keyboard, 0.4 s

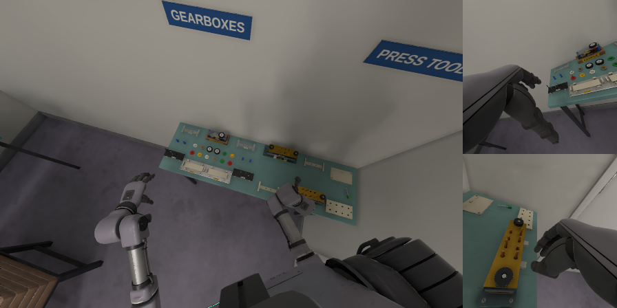R 365 844 65, 19 97 16, 82 -6 -57, 18, tips 15 30 124, 22 64 125, 5 63 125, -11 40 66, -27 38 59. L -354 701 108, 1 97 23, 10 23 -97, 96, tips 15 12 123, 26 -105 124, 5 -106 125, -16 -106 122, -40 -102 103. Base. Camera 933, 0 93 36, 100 0 0

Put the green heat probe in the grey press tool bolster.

R> d74 r19 w6 k2 q3 j2 z2
